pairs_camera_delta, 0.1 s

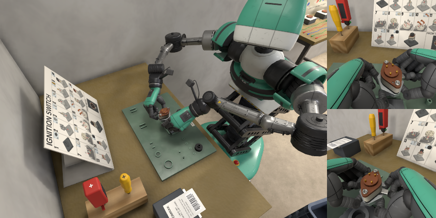R -8 39 873, 44 85 28, -67 52 -53, 1, tips 18 35 106, 18 59 108, 6 44 74, -10 40 66, -21 39 59. L 14 55 859, -48 25 84, 67 -52 53, 1, tips 18 -35 107, 18 -59 108, 6 -44 74, -10 -40 66, -21 -39 59. Base. Camera 745, 0 -67 -74

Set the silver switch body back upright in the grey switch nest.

R: position x=+12 y=-4 z=+3 rotation rx=+0.0 ry=+3.3 rz=+3.6 grip=-1 thumb thumb_x=+0 thumb_y=+0 thumb_z=+0 index index_x=+0 index_y=+0 index_z=+0 middle middle_x=+0 middle_y=+0 middle_z=+0 ring ring_x=+0 ring_y=+0 ring_z=+0 little little_x=+1 little_y=+0 little_z=+0 | L: position x=+10 y=-3 z=+2 rotation rx=+0.0 ry=+3.2 rz=+3.5 grip=-1 thumb thumb_x=+1 thumb_y=-1 thumb_z=-1 index index_x=-1 index_y=+0 index_z=+0 middle middle_x=+0 middle_y=+0 middle_z=+0 ring ring_x=+0 ring_y=+0 ring_z=-1 little little_x=+0 little_y=+0 little_z=+0 | base forward=+0 left=+0 turn_left=+0.0
